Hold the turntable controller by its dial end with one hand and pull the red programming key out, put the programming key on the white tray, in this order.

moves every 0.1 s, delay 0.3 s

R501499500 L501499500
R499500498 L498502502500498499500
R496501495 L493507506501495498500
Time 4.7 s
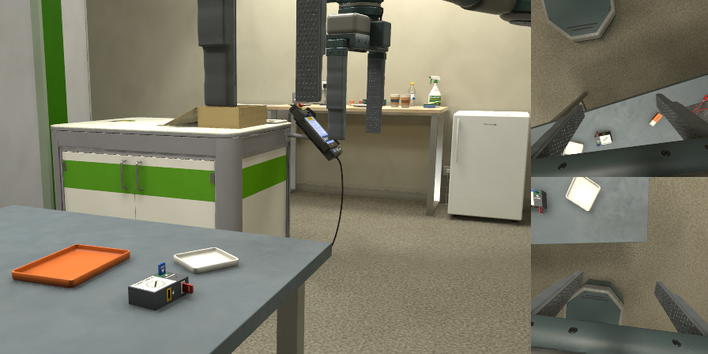C510 R536522464500600500555500584128e616463492 L501506369500600500445500416128e502452285

R490503491501500501500 L486514512501490496500
R484505486501500502460 L478521518502484494460
R476507481502499503460 L473525521502479491460
R471510477502499504460 L472526522503476490462
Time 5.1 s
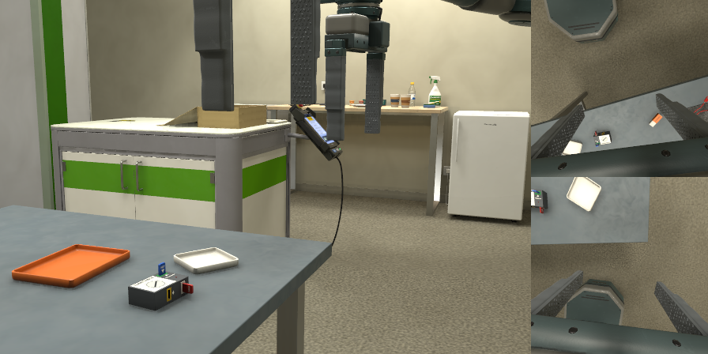C510 R535522463500600500555500584128e615463492 L500507371501600500448501414128e502452286

R467511474503499505460 L473525522503475490500
R466511472503499506460 L474524521503474490500
R465511472504499506462 L476523521503474490500
R465511472504498507500 L476521521503474490500
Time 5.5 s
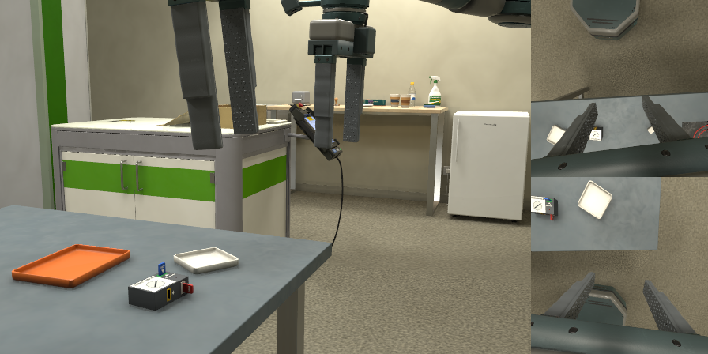C510 R527525456497600502554500584071e609465488 L491516378512599504470507405064e500458291

R464511473504498507500 L476520521503474490500
R464511473504498507500 L477520521503474490500
R464511473504499507500 L477520521503474490500e500515518
R464511472504499507500 L477520520503474490500
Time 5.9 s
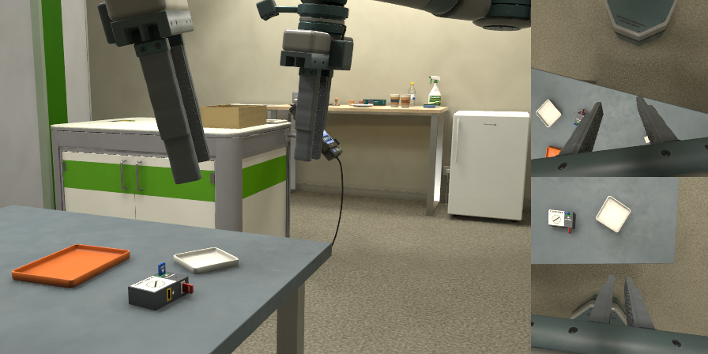C510 R514529447490599506553500585018e599466480 L482524385522597512502512401060e499464297

R465511472504499507500 L477520521503474490500
R465512473504498507500 L476521521503474490500
R465515474504498507500 L477522522503474490500
R465517476503498507500 L476523523502474490500
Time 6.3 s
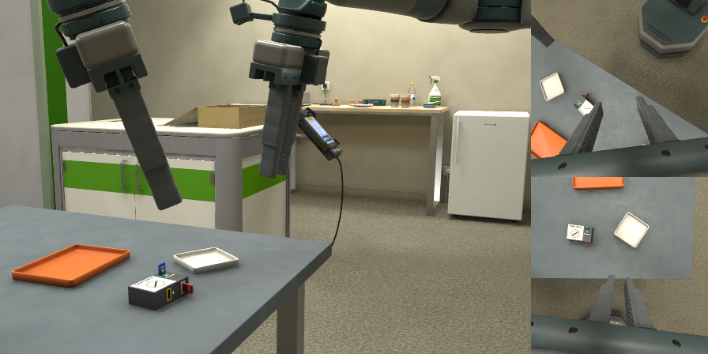C510 R501534438483598510552500586018e590468471 L473531392529593523533513407060e499469302

R466520478503499506500 L477525525502474490500
R467522481503499506500 L478528526502474490500
R472525485503499505500 L481532528503474491500
R477526491502499504500 L484536530503475491500
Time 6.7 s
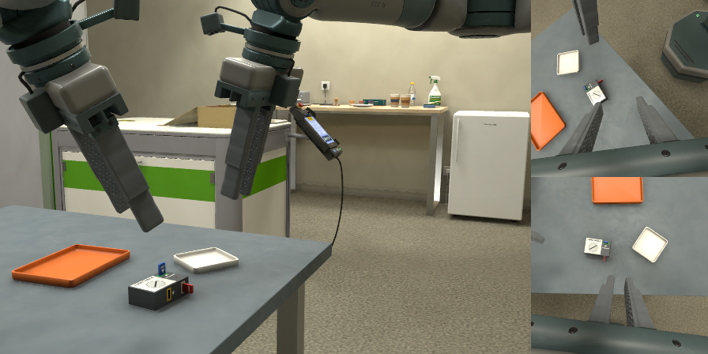C510 R489539429476596514550500587018e582471460 L465539399532588535561509422060e499476309

R484522496501499503500 L491534527502480493500
R491518500 L498529522501487496500
R496510502 L502518515501493499500
hold
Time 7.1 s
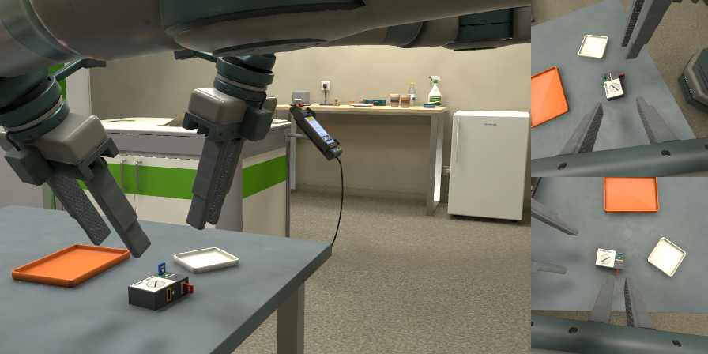C510 R479548424472594517549500587018e576476450 L457551408530583547582502443060e501484319

R501500500
hold
L503499499
L503499500
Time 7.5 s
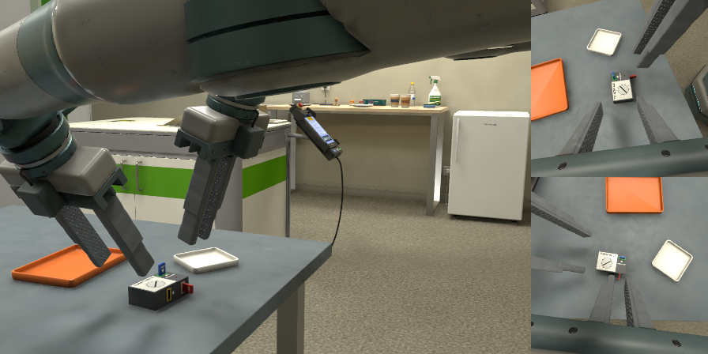C510 R477552424470594516549500587018e575480447 L457557414528582550587500451060e503489324

hold
hold
hold
R503498500 L504497500
L505497500
